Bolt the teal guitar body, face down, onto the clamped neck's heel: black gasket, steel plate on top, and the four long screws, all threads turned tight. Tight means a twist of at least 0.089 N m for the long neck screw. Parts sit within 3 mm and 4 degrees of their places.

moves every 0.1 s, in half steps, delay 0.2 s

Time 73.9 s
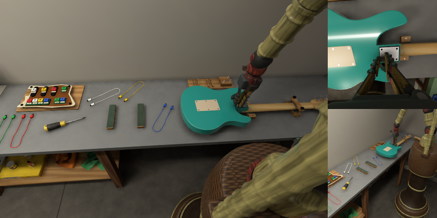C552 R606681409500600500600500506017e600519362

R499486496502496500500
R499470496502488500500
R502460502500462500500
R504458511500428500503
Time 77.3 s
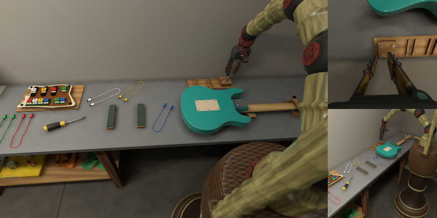C552 R613683476499599511400500491033e603549386

R499518496500500500485
R499526496
R500522498
R501520496
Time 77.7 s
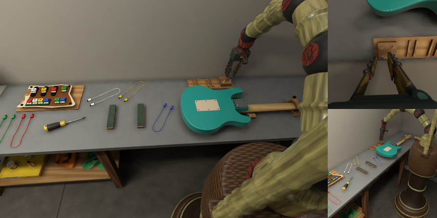C552 R613686476499599510400500491033e603550387

R501512496
R500504498
hold
R498496498
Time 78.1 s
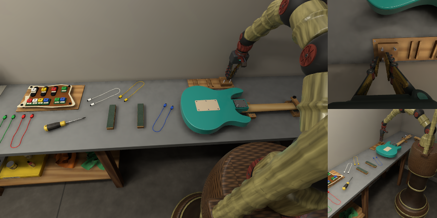C552 R613690475499599510400500491018e603553388

R498496498500500500482
hold
hold
hold
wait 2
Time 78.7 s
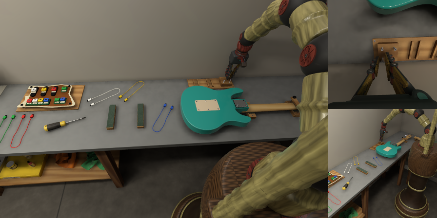C552 R613691476499599510400500491018e603554388

hold
hold
hold
hold
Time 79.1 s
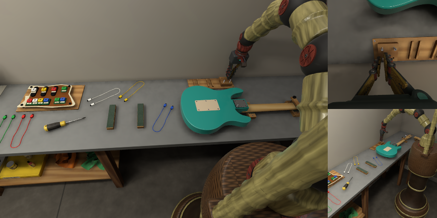C552 R613691476499599510400500491008e603554388

hold
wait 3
R501494496
R501482496
R498466498
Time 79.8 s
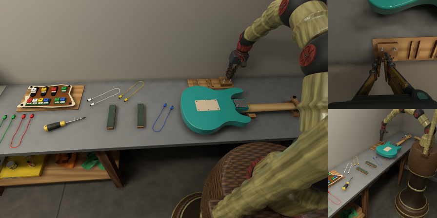C552 R613691476499599510400500491008e603554388

R498452498
R500448492
R502458478
R502472466
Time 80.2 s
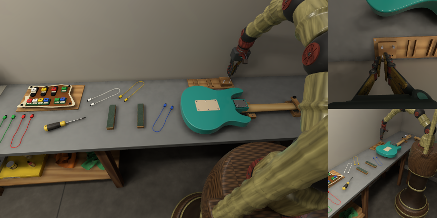C552 R613684475499599511400500491008e603550387

R503488462
R502492468
R499496482
R499496494
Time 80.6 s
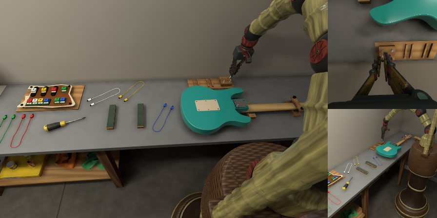C552 R614679470499599511400500491008e603542383

hold
hold
R500482488
R503464476
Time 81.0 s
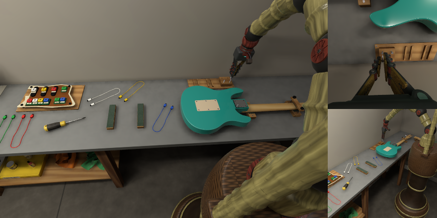C552 R614679468499599510400500491008e603541382

R504448458
R503444440
R505454420
R506472403
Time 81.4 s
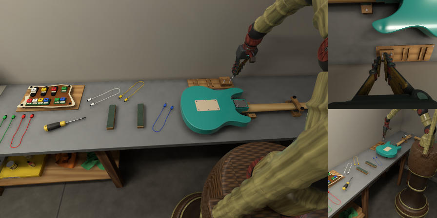C552 R615672462499599511400500492008e604534378

R507488389
R510494386
R510496386
R509498392
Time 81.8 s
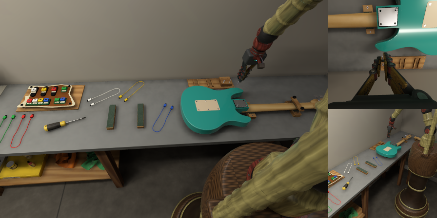C552 R616667441499599511400500491008e604521366

R508498408
R503502429
R502508460
R501516482
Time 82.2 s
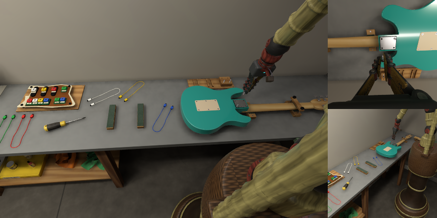C552 R618667420499599511400500491008e605513355

R501510494
hold
hold
R499496496
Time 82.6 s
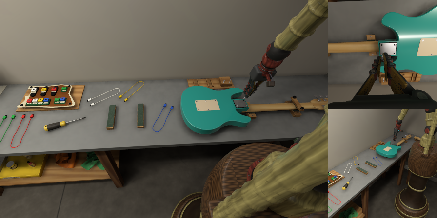C552 R618670416499599510400500491008e606513354

hold
hold
hold
hold
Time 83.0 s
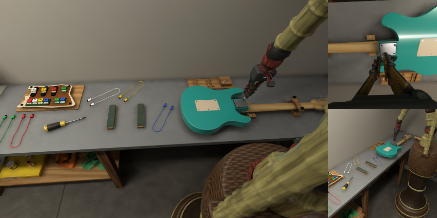C552 R618670416499599510400500492008e606513354

hold
R501500494
R503504493
R503506494
R500506498
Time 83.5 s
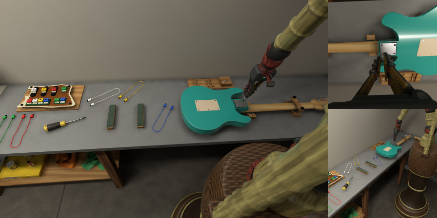C552 R618670416499599510400500491008e606513354

R498506498
R498504498
R498502498
R498502498
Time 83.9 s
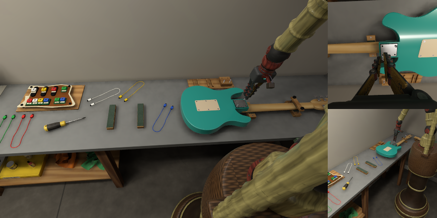C552 R619672416499599510400500491008e607514355

R501504496
R500504498
hold
hold
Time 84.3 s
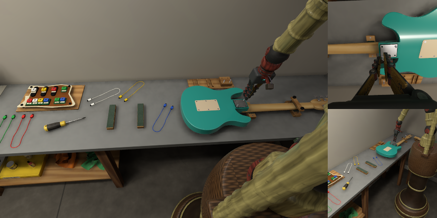C552 R619674416499599510400500491008e607515356

hold
R498510498
R498522498
R498526498
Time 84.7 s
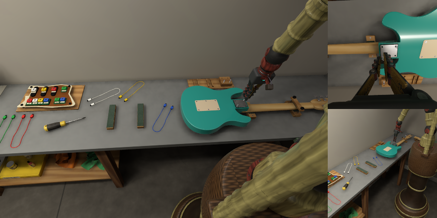C552 R619674416499599511400500492008e607515356

R498520498
R499514496
R499510496500502500500
R498504498496512501500
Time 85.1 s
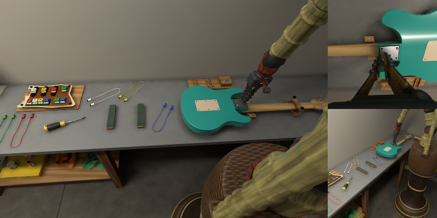C552 R618680416499599510400500492008e607519359

R498500500490530500500
R496500499489562502500
R494500501491590502500
R494500501493604503500
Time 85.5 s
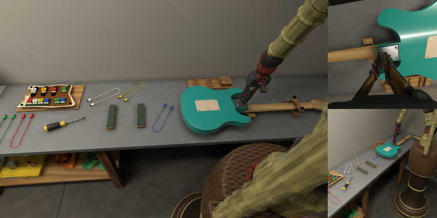C552 R618681416501600505400500507008e607520361

R493500503495606505500
R493500503497608504500
R493500503500608502500
R495500505500608500500
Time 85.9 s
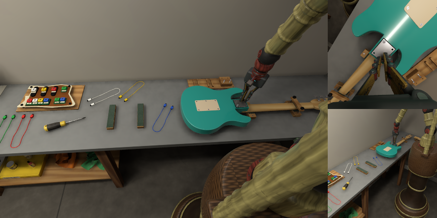C552 R617681417500600500432500573008e606522363

R495500505500608500500
R497500506502606500500
R499500506502606500500
R499500506502608500500
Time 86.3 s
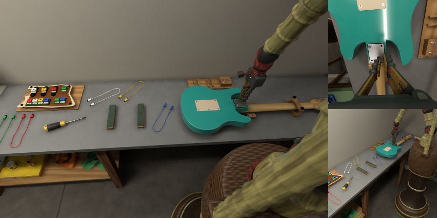C552 R616681418500600500503500600008e606522364

R501500506500608500500
R501500504500608500500
R503500505502608498500
R504500503502608498500
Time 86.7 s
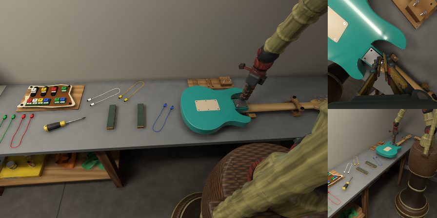C552 R617681419500600499572501569008e606523365

R504500503502600500510
R502500502500564500509
hold
R498500502502504498500
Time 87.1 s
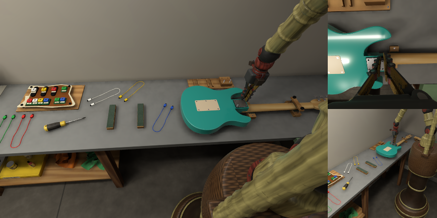C552 R618681419499600500600501503008e607523365

hold
hold
R499496496500492500500
R500490492500452500500
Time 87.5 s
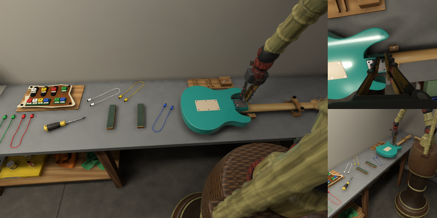C552 R618681420500600500600500499017e606524365

R498488489500406502500
R496492491502382502500
R495496493502378500500
R497498495500378500500
